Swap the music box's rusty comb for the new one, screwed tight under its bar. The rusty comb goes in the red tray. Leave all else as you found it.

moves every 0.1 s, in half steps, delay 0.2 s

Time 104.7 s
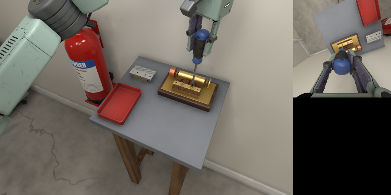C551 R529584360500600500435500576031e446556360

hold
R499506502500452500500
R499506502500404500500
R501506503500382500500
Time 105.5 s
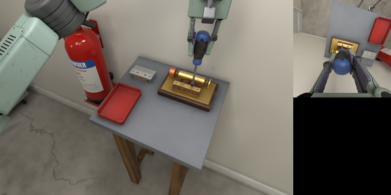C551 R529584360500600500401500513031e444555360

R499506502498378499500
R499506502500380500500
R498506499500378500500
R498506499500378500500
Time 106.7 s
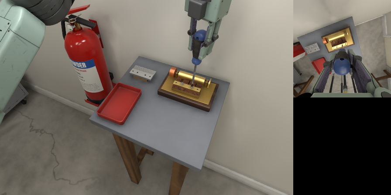C551 R528584360501600500576500435031e440545358

R503506499500380500500e502506501
R503506499500380500500
R502504501500388500500
R502498501500426500500
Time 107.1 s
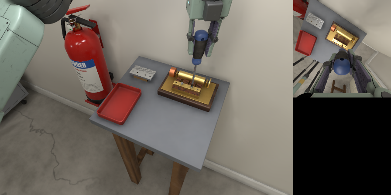C551 R528584359500600500597500526031e441545357

R500490500500480500500
R500488500500544500500
R497492501500594500500
R499498502500618500500
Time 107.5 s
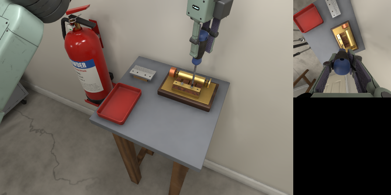C551 R529583359500600500581500559031e441544356

R499500502500622500500
R499500502500622500500
R499500502500624500500
R499500502500622500500
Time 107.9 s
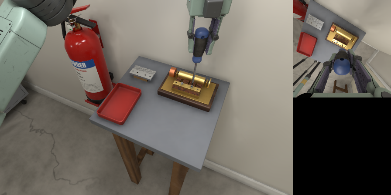C551 R528583360500600500598500479031e442547358

R502500501500624500500
R502500501500624500500
R502500501500622500500
R502500501500622500500
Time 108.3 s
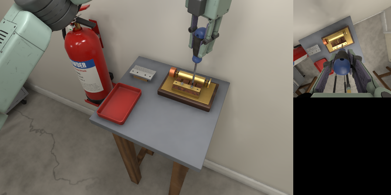C551 R528583360500600500545500411031e443551359

R500498500500624500500
R502500501500624500500
R502500501500624500500
R502500501500624500500
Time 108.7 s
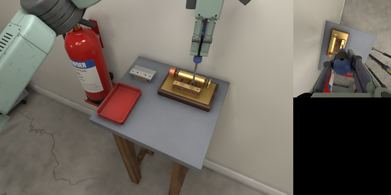C551 R529583360500600500469500405031e444553359

R501498498500626500500
R501500498500624500500
R501500498500622500500
R501500498500624500500e494492499
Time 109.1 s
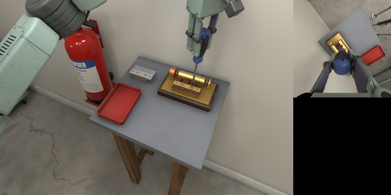C551 R529583360500600500406500466031e445555360

R501500498500620500500
R501500498500600500500
R501504498500572500500
R500510500500540500500
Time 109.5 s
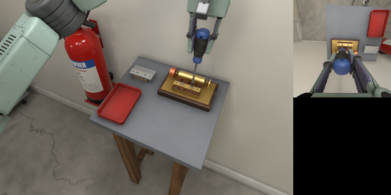C551 R529583360500600500414500551031e445555360

R498512499
R500510500
hold
hold
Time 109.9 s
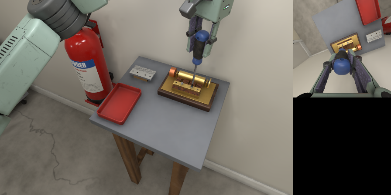C551 R529584360500600500436500577031e445556360

R499506502498452499500
R501506503498402499500
R501506503498382499500
R501506503499380502500
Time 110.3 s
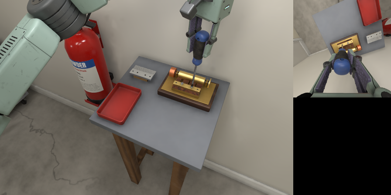C551 R529584360501600500420500560031e444556360

R499506502500378500500
R499506502500378500500
R499506502500376500500
R499506502500376500500
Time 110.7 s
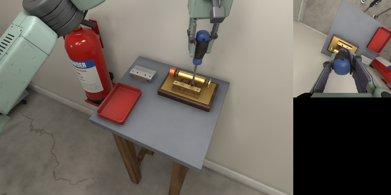C551 R529584360500600500401500490031e444554360

R499506502500376500500
R500506500500378500500
R500506500500378500500
R498506499500376500500
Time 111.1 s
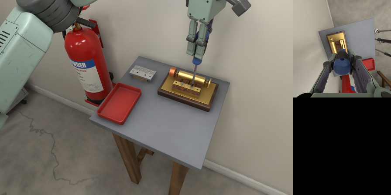C551 R529584360500600500444500417031e443551359

R497506501498378499500
R498506499500376500500
R500506500500376500500
R501506498499384502500
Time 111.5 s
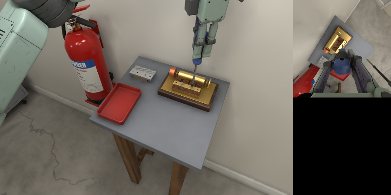C551 R528584360500600500527500404031e441547358

R500506500500424500500
R500506500500470500500e501504503
hold
hold
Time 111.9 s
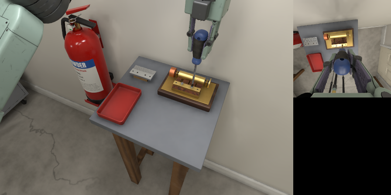C551 R528584360500600500585500448031e440544357

R500502500499470502500
R500498500500446500500e503500499
R500492500500440500500e504506502
R500484500500450500500e504502500
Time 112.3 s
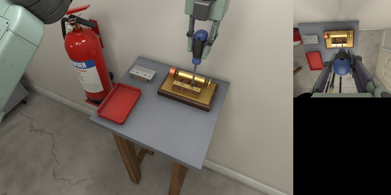C551 R528584360500600500590500455031e440544357

R500474500500472500500e506492492
R496466498500494500500
R481476498497522501500
R465494494493546501500
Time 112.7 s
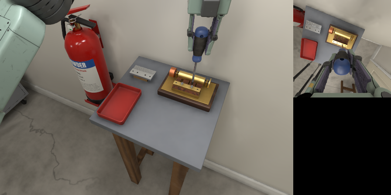C551 R528581360500600500599500488031e441544357

R444516491489572504500
R432526485488596507500
R429532477488606512500e461522530
R430536469489610515500e471522524
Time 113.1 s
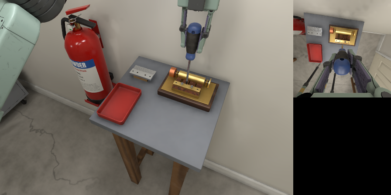C551 R521580359499600496591500459031e436545360

R433536459490612515500
R436538454494610517500
R434536444497608516500
R436536443499596515500e482506509
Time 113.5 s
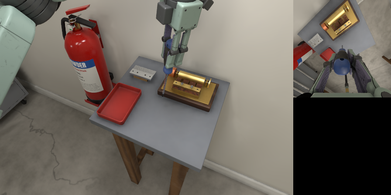C551 R507587353486599495536500407031e429550365

R452540457501568512500e486504507
R472544476501538507505
R489542490498516504500
R497536496e496504503
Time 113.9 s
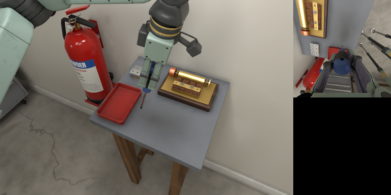C551 R494596341477597509468501405031e425553368

R501520498e496494498
hold
R500502500
hold
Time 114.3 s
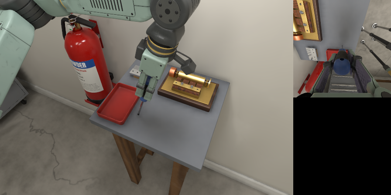C551 R493602341476597509464500407031e425554368

R501502498
R512506494497500492500
R525512490495500487500
R538520485492500483500
R550526479492500483500
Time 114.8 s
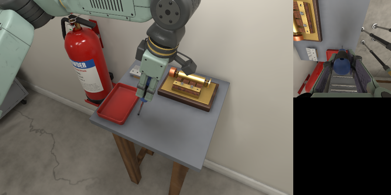C551 R495602340479597508464500407031e425554369

R559538477494500484500
R564550477494500484500
R559560477495500487500
R554566479494500488500
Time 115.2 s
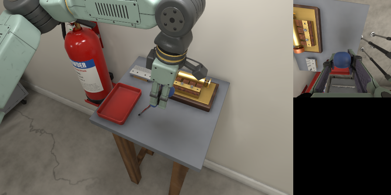C551 R505609336490599504464500407031e430560369

R546572482496500489500
R537574487498500490500
R525568490499500493500
R517558492498500495500
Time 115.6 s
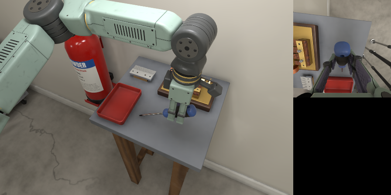C551 R516623331497600501464500407031e437568369

R509542495
R505528498499500497519
R502514501
R500506500500500500500
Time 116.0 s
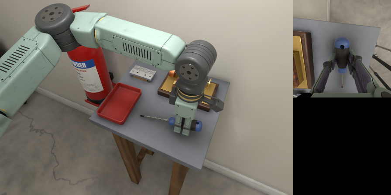C551 R519634330500600500464500407031e438573369

R500500500
hold
hold
hold
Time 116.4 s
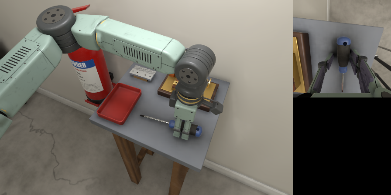C551 R520635330500600500464500407050e438573369

hold
R500478500
R500452500500498500540
R501422507500490500540
R502412519500478500540
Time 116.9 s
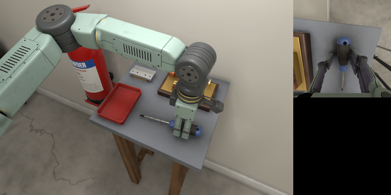C551 R520632330500600500464500407050e438573369

R507432541500448500540
R512462563500416500540
R513484579499396502539
R513490586499386502500
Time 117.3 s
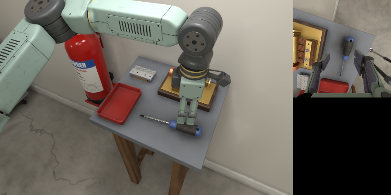C551 R521617338500600500499500400078e436563368

R513490584500386500500e494490499
R514490582503388499500
R512490568503410499500
R507494545500440500500
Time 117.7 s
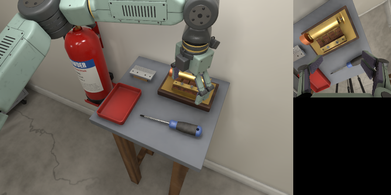C551 R524615354500600499566499425107e435561367

R504498520500470500500
R502500505
hold
R500500500
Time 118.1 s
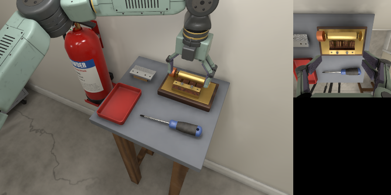C551 R525614362500600499589500455108e435559367

hold
hold
R500520500
R500542500
R500552500
